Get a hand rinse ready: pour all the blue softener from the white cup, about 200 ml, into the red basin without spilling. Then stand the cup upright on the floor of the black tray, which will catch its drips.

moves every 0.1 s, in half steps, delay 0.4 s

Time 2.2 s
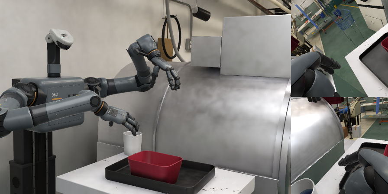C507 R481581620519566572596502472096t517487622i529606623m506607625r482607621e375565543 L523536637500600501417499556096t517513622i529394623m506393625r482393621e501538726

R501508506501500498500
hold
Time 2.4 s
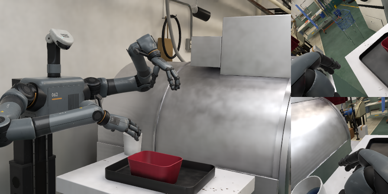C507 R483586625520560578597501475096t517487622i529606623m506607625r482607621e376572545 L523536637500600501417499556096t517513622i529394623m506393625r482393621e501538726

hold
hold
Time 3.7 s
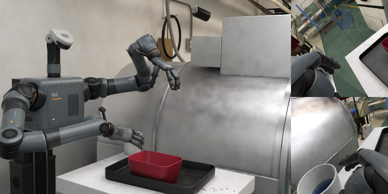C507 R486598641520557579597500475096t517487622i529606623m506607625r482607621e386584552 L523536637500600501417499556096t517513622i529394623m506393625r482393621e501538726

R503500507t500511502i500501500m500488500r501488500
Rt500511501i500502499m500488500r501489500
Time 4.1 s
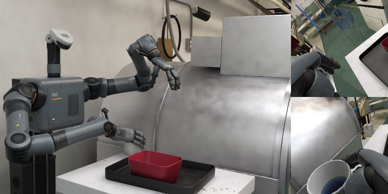C507 R488599647521557579597500475096t517489622i529605624m506605625r482605621e389586554 L523536637500600501417499556096t517513622i529394623m506393625r482393621e501538726

Rt500516501i499485502m500497500
Rt501526500i499483502m500492500
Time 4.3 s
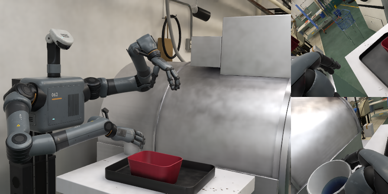C507 R488599647521557579597500475088t517497624i529605624m506597625r483596621e390586555 L523536637500600501417499556096t517513622i529394623m506393625r482393621e501538726

Rt501526500
R500498500t501526499i499484501m500494500r500498500
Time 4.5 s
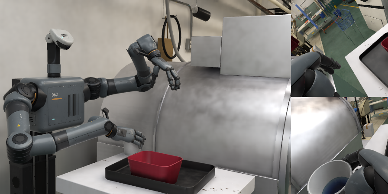C507 R488599647521557579597500475084t517499624i529603624m506597625r483593621e390586555 L523536637500600501417499556096t517513622i529394623m506393625r482393621e501538726

R499492497m500493500
R500480493500504500500t502525499
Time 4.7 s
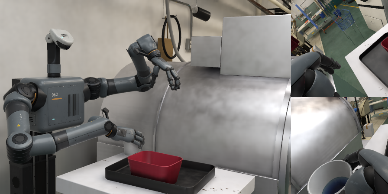C507 R488599647521557579597500475078t517502624i528598625m506594625r483593621e390586555 L523536637500600501417499556096t517513622i529394623m506393625r482393621e501538726

R500464486500508500500t504525499
R499450473500510500500
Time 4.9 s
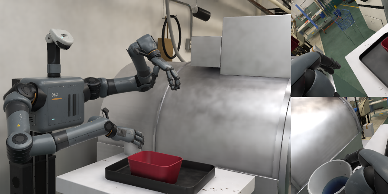C507 R488599647520557579597500475077t516503625i528598625m506594625r483593621e390586555 L523536637500600501417499556096t517513622i529394623m506393625r482393621e501538726

R501438452500514500500
R505434433501518498500
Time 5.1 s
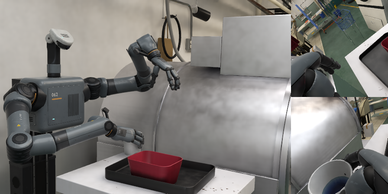C507 R488599647521557579597500475077t515503624i528597625m506594625r483591621e390586554 L523536637500600501417499556096t517513622i529394623m506393625r482393621e501538726

R507438420499520497500e471474478
R505446411498520499500
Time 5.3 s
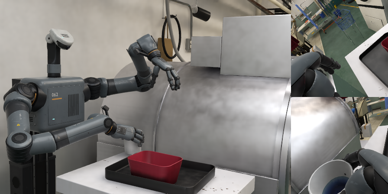C507 R488594645523557578596500471077t515503624i528597625m506594625r483591621e389584553 L523536637500600501417499556096t517513622i529394623m506393625r482393621e501538726

R506454407500520500500
R508458404500522500500
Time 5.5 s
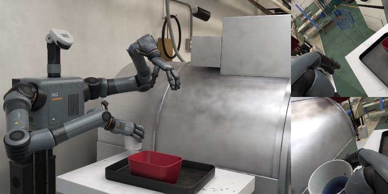C507 R489587639528557577594500465077t515503624i528597625m506594625r483591621e387580550 L523536637500600501417499556096t517513622i529394623m506393625r482393621e501538726

R510464400500522500500
R510468400500520500500
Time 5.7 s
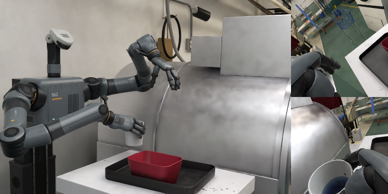C507 R490581629534557574591500458077t515503624i528597625m506594625r483591621e384577548 L523536637500600501417499556096t517513622i529394623m506393625r482393621e501538726

R510472400497520501500t505525499
R510474400492522502500
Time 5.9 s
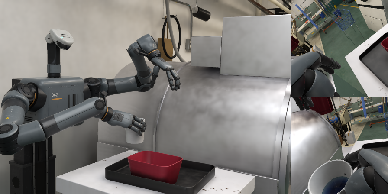C507 R491577619540558571587500451077t515503624i528597625m506594625r483591621e380574546 L523536637500600501417499556096t517513622i529394623m506393625r482393621e501538726

R513474400486524503500
R515476401483524503500
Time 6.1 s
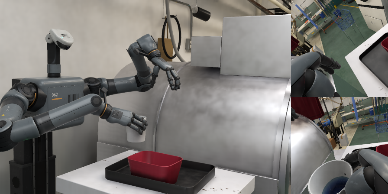C507 R493573608545558568583500444077t515503624i528597625m506594625r483591621e376571544 L523536637500600501417499556096t517513622i529394623m506393625r482393621e501538726

R513482403482522502500
R515486404481522504500
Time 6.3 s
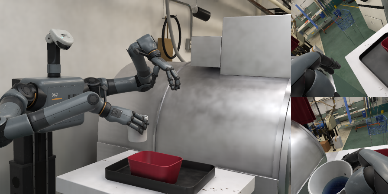C507 R494570596550559563579499438077t516503625i528597625m506594625r483591621e373567543 L523536637500600501417499556096t517513622i529394623m506393625r482393621e501538726

R515488404478524504500
R515492408474522502500
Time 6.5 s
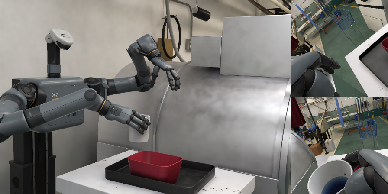C507 R496568585555563555573497431077t517503625i528598624m506594625r483591621e372564542 L523536637500600501417499556096t517513622i529394623m506393625r482393621e501538726

R515496411472522502500
R516500414472522502500
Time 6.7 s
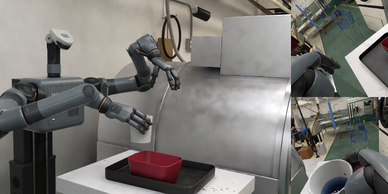C507 R498567574558567546567493426077t517503625i528598624m506594625r483591621e372561541 L523536637500600501417499556096t517513622i529394623m506393625r482393621e501538726

R515502425474518502500
R512504440477514501500
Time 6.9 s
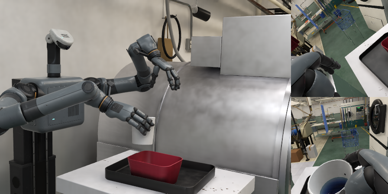C507 R500566563561571535561487421077t517503625i528598624m506594625r483591621e373559541 L523536637500600501417499556096t517513622i529394623m506393625r482393621e501538726

R507504458483510500500
R504502476490506500500
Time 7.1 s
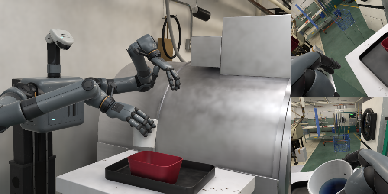C507 R502566553562575522554479419077t517503625i528597624m506594625r483591621e374557541 L523536637500600501417499556096t517513622i529394623m506393625r482393621e501538726

R501500491496504499500
hold
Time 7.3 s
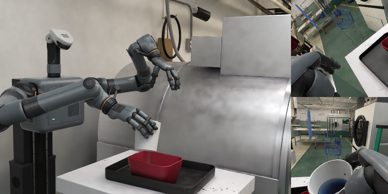C507 R503567545563577512550472418077t518503625i528597624m506594625r483591621e375556541 L523536637500600501417499556096t517513622i529394623m506393625r482393621e501538726

R499498502
Rt502525499i499484502m499494500
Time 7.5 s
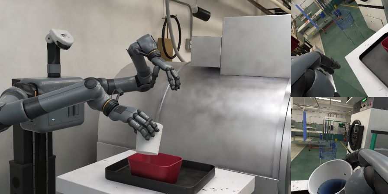C507 R504568541563578506547468418077t518503625i528597624m506594625r483591621e376556541 L523536637500600501417499556096t517513622i529394623m506393625r482393621e501538726

R499498502497500501500
R499502502493500503500
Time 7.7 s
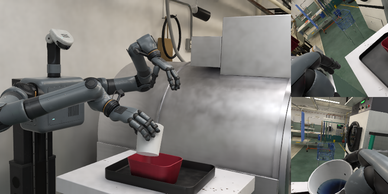C507 R504568540563578504546467418077t518503625i528597624m506594625r483591621e376556541 L523536637500600501417499556096t517513622i529394623m506393625r482393621e501538726

R499506502489500505500e506506502
R499512504481500506500
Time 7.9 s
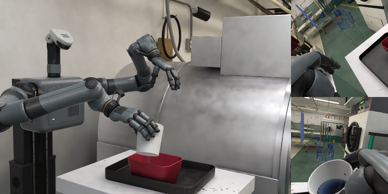C507 R504568540563578504546467418077t518503625i528597624m506594625r483591621e376556541 L523536637500600501417499556096t517513622i529394623m506393625r482393621e501538726

R501518506473500508500
R501518506468500512500
